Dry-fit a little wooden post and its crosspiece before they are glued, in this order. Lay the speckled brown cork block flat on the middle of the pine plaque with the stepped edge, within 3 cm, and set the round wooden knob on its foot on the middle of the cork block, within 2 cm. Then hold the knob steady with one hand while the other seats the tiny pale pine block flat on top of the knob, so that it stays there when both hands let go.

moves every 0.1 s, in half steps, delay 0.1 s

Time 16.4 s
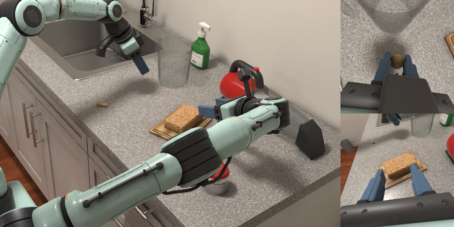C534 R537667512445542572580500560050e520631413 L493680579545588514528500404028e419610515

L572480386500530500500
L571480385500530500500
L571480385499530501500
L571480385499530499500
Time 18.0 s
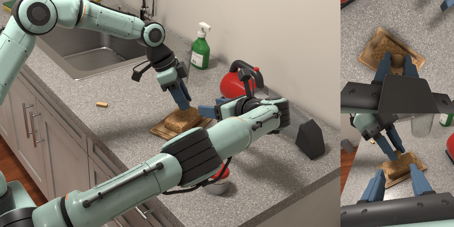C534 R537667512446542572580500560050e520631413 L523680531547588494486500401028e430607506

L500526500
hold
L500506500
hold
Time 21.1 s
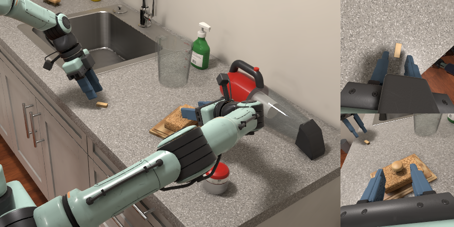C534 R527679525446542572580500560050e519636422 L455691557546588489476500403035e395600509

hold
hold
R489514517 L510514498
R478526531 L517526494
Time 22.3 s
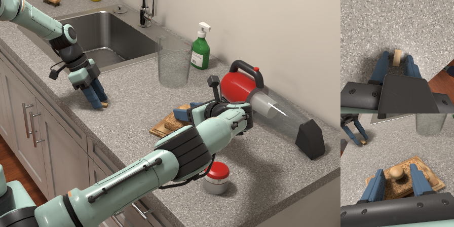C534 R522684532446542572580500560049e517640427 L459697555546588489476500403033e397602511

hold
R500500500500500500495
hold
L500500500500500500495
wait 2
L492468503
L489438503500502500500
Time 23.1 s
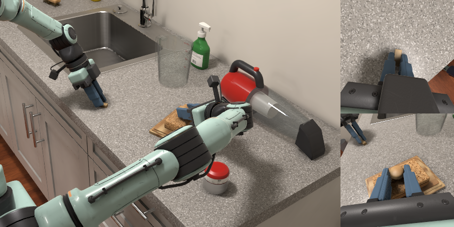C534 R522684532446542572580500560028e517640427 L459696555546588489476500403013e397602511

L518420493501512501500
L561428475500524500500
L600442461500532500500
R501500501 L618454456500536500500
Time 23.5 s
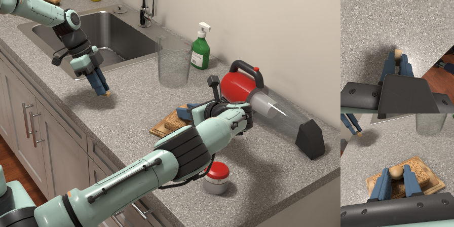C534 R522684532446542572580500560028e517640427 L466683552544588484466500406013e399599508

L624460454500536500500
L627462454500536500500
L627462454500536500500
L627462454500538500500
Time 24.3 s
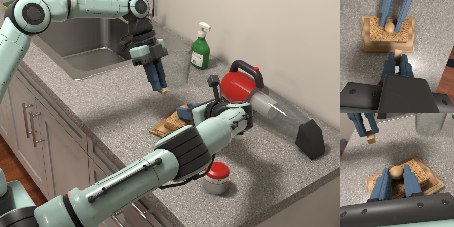C534 R522684532446543572580500560028e517640427 L509670536532588466428500430013e429614514

L586500469501526499500
L555530478501516499500
L525538491
hold
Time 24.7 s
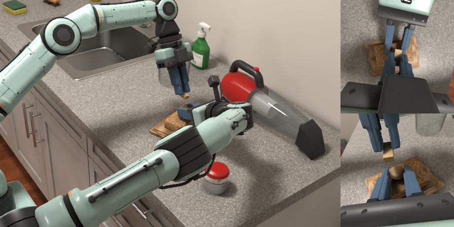C534 R522684532446542572580500560028e517640427 L521672532528588463420500440013e442624513

L501508501
hold
hold
L500516500
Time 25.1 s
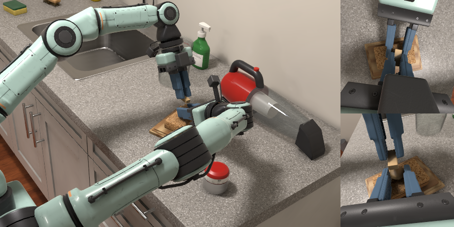C534 R522684532446542572580500560028e517640427 L521673532528588463420500440013e442625513

L501530501
L500534500
L501526499
L501514499
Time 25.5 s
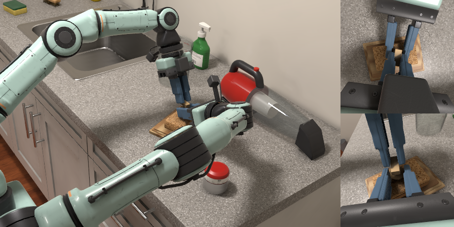C534 R522684532446542572580500560028e517640427 L521678532528588463420500440013e442625514

hold
hold
hold
L500500500500500500510
L500500500500500500509
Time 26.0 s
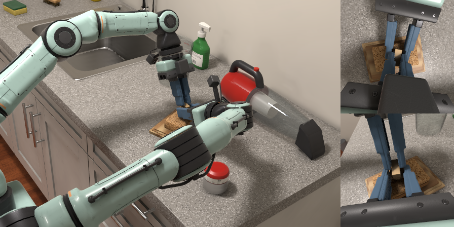C534 R522684532446543572580500560028e517640427 L522679532528588463420500440015e442626514

hold
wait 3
L496480504
R500500500500500500518 L490462510
L483444511
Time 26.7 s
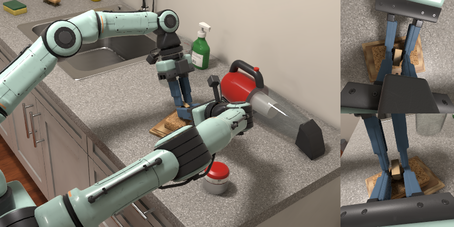C534 R522684532446542572580500560028e517640427 L521678532528588463420500440022e442625514

L473442507
L456438496
L442438488
L442444485
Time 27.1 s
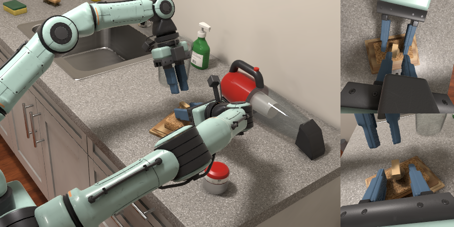C534 R522684532445542572580500560046e517640427 L516667533529588463420500440022e436618513

R500498497 L452456486
R510490487 L472474492
R521480473
R531470460
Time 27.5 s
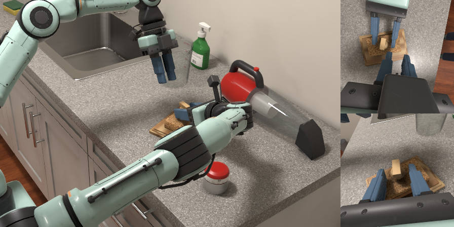C534 R522683531445542572580500560046e518639425 L508660531529588463420501440022e429612512

R536464454
R542456446
R545452440
R543456442
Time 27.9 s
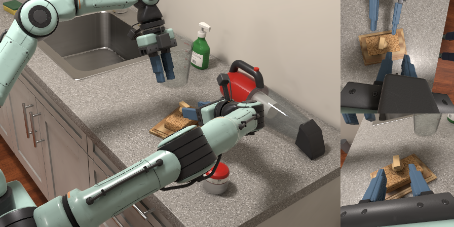C534 R529677522446542572580500560046e519634419 L508660531529588463420500440022e429612512

R534464454
R521478473
hold
hold
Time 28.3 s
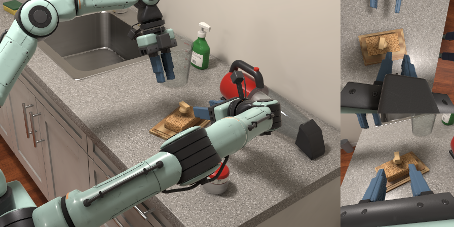C534 R534671515446542572580500560046e520632415 L508660531528588463420500440022e429612512

hold
hold
hold
hold
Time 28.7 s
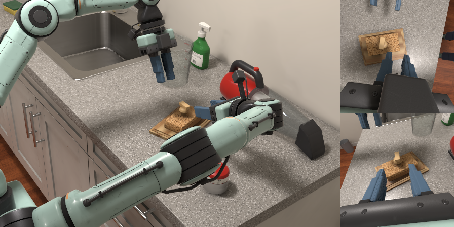C534 R534671515446542572580500560046e520632415 L508660531528588463420500440022e429612512

hold
hold
hold
hold
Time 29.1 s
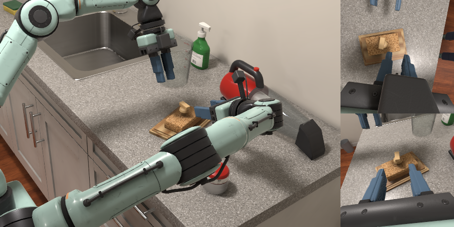C534 R534671515446542572580500560046e520632415 L508660531528588463420500440022e429612512

done
